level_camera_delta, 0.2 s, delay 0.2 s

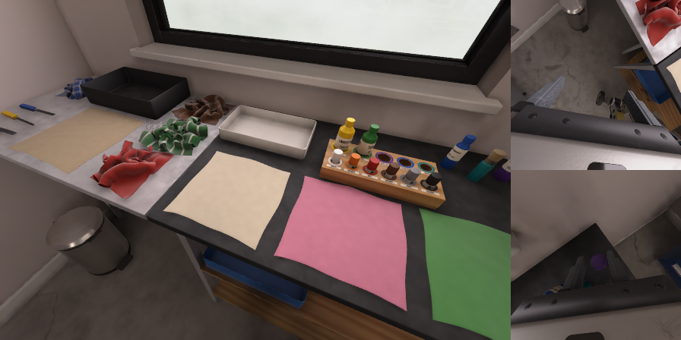R 698 326 408, 38 85 37, 70 0 -71, 39. L -472 232 110, -8 97 25, 95 0 30, 110. Base. Head -8 45. Camera 440, 0 71 71, 100 0 0

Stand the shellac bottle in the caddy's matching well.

R500504500500499500500 L500500500 B500500500
